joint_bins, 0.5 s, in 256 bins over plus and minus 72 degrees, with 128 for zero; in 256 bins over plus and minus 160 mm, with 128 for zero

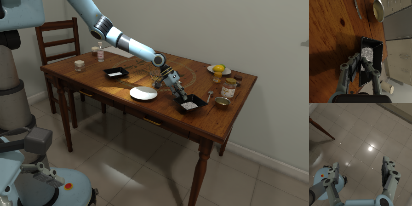R joints 31 9 83 24 -89 147, 616 -249 220, 40 26 -88, 57 -82 2, 104. L joints 4 37 63 55 -31 43, 506 559 43, 68 5 -73, 70 -35 63, 4. Torso joints 548. Camera 843 -345 559, -42 75 -50, 85 52 7

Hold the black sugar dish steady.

131 124 125 128 125 130 130 124 128 142 123 121 134 0 128
